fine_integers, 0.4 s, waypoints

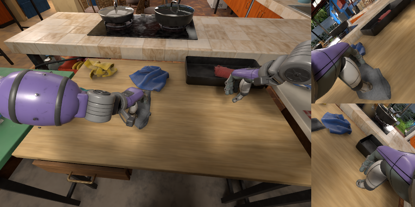R 517 -277 952, 0 0 -100, 98 20 0, 22, tips 15 28 124, 21 65 125, 4 65 125, -13 66 122. L 517 64 877, 22 -11 -97, -87 42 -24, 55, tips 15 -11 124, 21 -82 125, 4 -82 125, -13 -82 122. Base. Head 0 49. Camera 167 0 1305, 66 0 -75, 0 -100 0
51679,-27691,95226,19835,24353,-81,2230,1523,2801,12440,2103,6511,12499,414,6550,12512,-1284,6606,12158,51683,6355,87743,-15927,25407,-3117,5546,1516,-1126,12449,2107,-8180,12540,420,-8165,12519,-1252,-8225,12177,0,0,0,14,8496

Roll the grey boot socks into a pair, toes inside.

51677,-27687,95227,19834,24353,-80,2270,1543,2768,12431,2100,6585,12503,413,6598,12466,-1282,6611,12155,48991,8126,85453,-14936,25236,-4527,4456,1529,-1611,12455,2106,-7725,12541,423,-7701,12522,-1250,-7764,12179,9,-24,0,24,8491
